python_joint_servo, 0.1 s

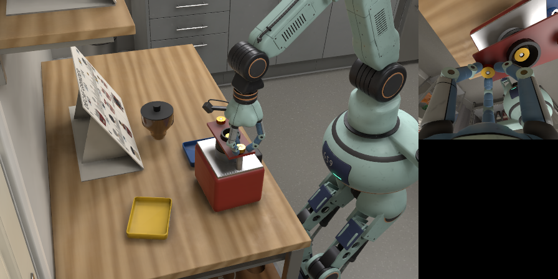R joints -8 11 108 -2 53 156, 427 54 218, 0 -1 -100, -84 -54 0, 26, tips 0 -21 147, 18 10 146, -18 11 146. Torso joints 262. Base. Camera 895 928 1002, -31 -73 -61, -92 38 2
arm.servo_j([-0.131, 0.190, 1.878, -0.035, 0.925, 2.721])
arm.gripper.move(0.026)
arm.move_thumb(0.000, -0.021, 0.147)
arm.move_index(0.018, 0.010, 0.146)
arm.move_middle(-0.018, 0.011, 0.146)
torso.move(0.262)
base.move(0.000, 0.000, 0.000)

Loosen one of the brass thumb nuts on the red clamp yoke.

arm.servo_j([-0.131, 0.190, 1.877, -0.035, 0.926, 2.834])
arm.gripper.move(0.008)
arm.move_thumb(0.000, -0.016, 0.147)
arm.move_index(0.014, 0.008, 0.146)
arm.move_middle(-0.014, 0.008, 0.146)
